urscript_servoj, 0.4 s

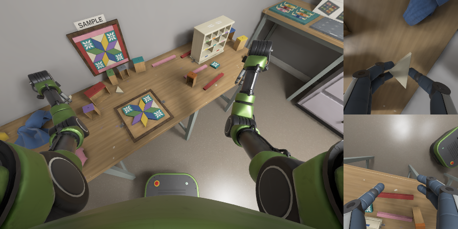R joints 16 38 89 -13 -88 -164, 679 -414 176, 1 0 -100, -81 58 -1, 69, tips 0 -44 145, 12 42 147, -12 43 147. L joints 40 44 57 -10 -62 -164, 607 686 56, 0 0 -100, 58 81 0, 28, tips 0 23 145, 12 -23 146, -12 -22 146. Torso joints 598. Base. Head 0 60. Camera 102 1 747, 50 0 -87, 0 -100 0
servoj([0.2773, 0.6600, 1.5509, -0.2191, -1.5327, -2.8610]) # right
rq_move(115) # right
set_thumb([0.000, -0.044, 0.145]) # right
set_index([0.012, 0.042, 0.147]) # right
set_middle([-0.012, 0.043, 0.147]) # right
servoj([0.7022, 0.7661, 0.9891, -0.1775, -1.0760, -2.8604]) # left
rq_move(198) # left
set_thumb([0.000, 0.023, 0.145]) # left
set_index([0.012, -0.023, 0.146]) # left
set_middle([-0.012, -0.022, 0.146]) # left
set_torso([0.598])
set_base([0.000, 0.000, 0.0000])
set_head([0.0002, 1.0458])

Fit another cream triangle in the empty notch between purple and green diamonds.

servoj([0.2771, 0.6602, 1.5484, -0.2209, -1.5307, -2.8610]) # right
rq_move(114) # right
set_index([0.012, 0.043, 0.147]) # right
servoj([0.5999, 0.7059, 1.3267, -0.2442, -1.4108, -2.7506]) # left
rq_move(229) # left
set_thumb([0.000, 0.015, 0.143]) # left
set_index([0.012, -0.016, 0.144]) # left
set_middle([-0.012, -0.015, 0.144]) # left
set_base([0.000, 0.000, -0.0006])
set_head([0.0032, 1.0459])
